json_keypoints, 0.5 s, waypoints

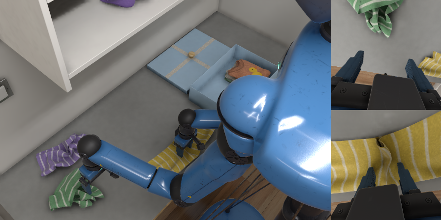R 384 -28 25, 1 0 -100, 0 -100 0, 50. L 487 347 173, 0 0 -100, -1 -100 0, 94. Base. Camera -55 649 1333, 39 -48 -79, -77 -64 1
{"right": {"points": [383.4, -28.1, 145.2, 384.2, 6.6, 25.1, 384.2, -63.3, 25.3]}, "left": {"points": [486.3, 346.3, 293.3, 486.3, 289.8, 173.1, 487.0, 403.6, 173.5]}, "base": [0.0, 0.0, 0.000]}

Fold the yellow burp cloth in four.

{"right": {"points": [373.6, -29.3, 182.4, 378.9, 5.4, 62.5, 379.8, -64.5, 62.7]}, "left": {"points": [486.0, 343.8, 292.6, 485.3, 287.4, 172.4, 487.4, 401.2, 172.9]}, "base": [0.0, 0.1, 0.000]}
